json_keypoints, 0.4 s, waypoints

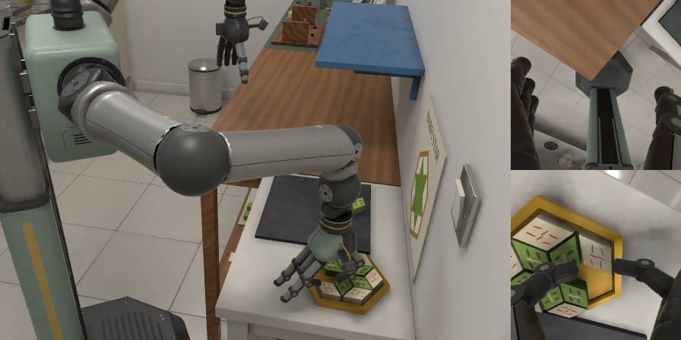R 449 -525 36, 1 -1 -100, -100 10 -1, 32, tips 0 -26 129, 23 100 131, 0 24 131, -23 99 132. L 473 107 272, 0 0 -100, 0 -100 0, 126, tips 0 76 145, 23 -74 147, 0 -74 147, -23 -74 147. Base. Camera 34 -1141 741, 32 79 -52, 93 -37 2
{"right": {"points": [448.0, -523.5, 156.1, 475.1, -527.7, 36.4, 422.9, -522.6, 35.9], "thumb": [0.0, -26.3, 129.0], "index": [23.0, 100.1, 131.4], "middle": [0.0, 23.8, 130.9], "ring": [-23.0, 99.2, 132.2]}, "left": {"points": [473.3, 107.0, 392.3, 473.0, 34.2, 272.1, 472.9, 180.3, 272.4], "thumb": [0.0, 75.7, 144.9], "index": [23.0, -74.0, 146.6], "middle": [0.0, -74.0, 146.6], "ring": [-23.0, -74.0, 146.6]}, "base": [0.0, 0.0, 0.000]}

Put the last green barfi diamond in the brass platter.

{"right": {"points": [553.2, -406.8, 179.7, 580.5, -414.4, 60.1, 529.0, -402.7, 59.3], "thumb": [0.0, -27.1, 129.1], "index": [23.0, 103.3, 128.3], "middle": [0.0, 23.9, 130.8], "ring": [-23.0, 102.7, 128.6]}, "left": {"points": [473.4, 107.5, 392.1, 473.2, 34.6, 272.1, 473.2, 180.7, 272.2]}, "base": [0.0, -0.1, 0.000]}
